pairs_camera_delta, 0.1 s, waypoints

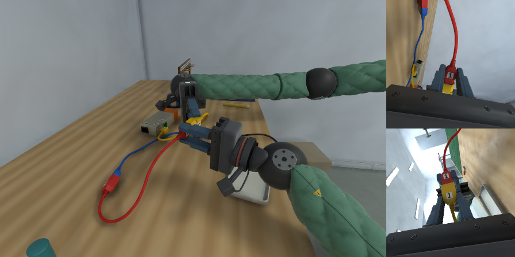R 7 -22 506, 19 56 -81, 3 82 57, 27. L -18 12 459, -87 -27 40, -1 -81 -58, 23. Camera 351, -1 -89 -46

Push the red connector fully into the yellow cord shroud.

R: position x=-1 y=+2 z=-2 rotation rx=+0.1 ry=+0.3 rz=+0.1 grip=-27 | L: position x=+4 y=-4 z=+3 rotation rx=+0.1 ry=+0.2 rz=+0.2 grip=-22
